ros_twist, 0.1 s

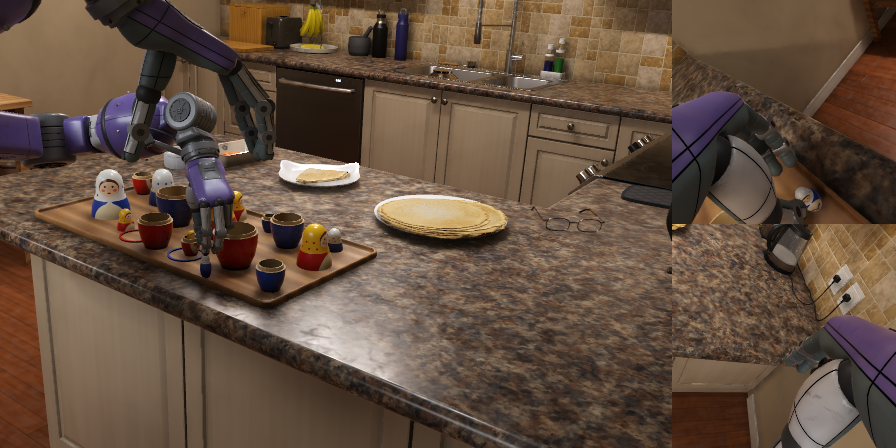R 376 -311 355, 0 0 -100, 100 0 0, 96, tips 15 -12 123, 21 106 124, 4 106 125, -13 107 122. L 480 174 70, 0 0 -100, -15 99 0, 30, tips 15 -24 124, 24 -69 126, 7 -70 125, -10 -41 66. Base. Camera 247 -991 523, 35 88 -33, 93 -36 4

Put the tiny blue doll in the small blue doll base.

right_twist: {linear: {x: 0.000, y: 0.000, z: 0.000}, angular: {x: 0.00, y: 0.00, z: 0.00}}
right_gripper: {position: 0.096}
right_thumb: {thumb_x: 0.000, thumb_y: 0.000, thumb_z: 0.000}
right_index: {index_x: 0.000, index_y: 0.000, index_z: 0.000}
right_middle: {middle_x: 0.000, middle_y: 0.000, middle_z: 0.000}
right_ring: {ring_x: 0.000, ring_y: 0.000, ring_z: 0.000}
left_twist: {linear: {x: 0.001, y: 0.010, z: -0.089}, angular: {x: 0.00, y: 0.00, z: 0.00}}
left_gripper: {position: 0.019}
left_thumb: {thumb_x: 0.000, thumb_y: -0.050, thumb_z: 0.000}
left_index: {index_x: 0.000, index_y: 0.060, index_z: 0.000}
left_middle: {middle_x: 0.000, middle_y: 0.060, middle_z: 0.000}
left_ring: {ring_x: 0.000, ring_y: 0.000, ring_z: 0.000}
cmd_vel: {linear: {x: 0.000, y: 0.000}, angular: {z: 0.00}}
